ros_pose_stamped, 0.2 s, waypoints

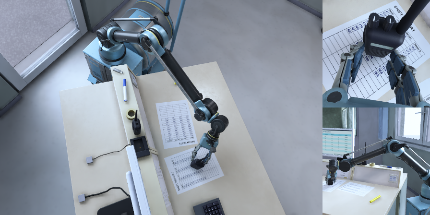R 626 895 772, 61 9 -78, 15 -99 0, 55. Camera 1008 709 1983, -40 -12 -91, -53 84 12
pose: {position: {x: 0.6259, y: 0.8949, z: 0.7718}, orientation: {x: -0.941, y: -0.073, z: -0.328, w: 0.024}}
gripper: {position: 0.0552}

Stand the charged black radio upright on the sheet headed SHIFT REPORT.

pose: {position: {x: 0.6254, y: 0.8951, z: 0.7709}, orientation: {x: -0.941, y: -0.073, z: -0.328, w: 0.024}}
gripper: {position: 0.0744}
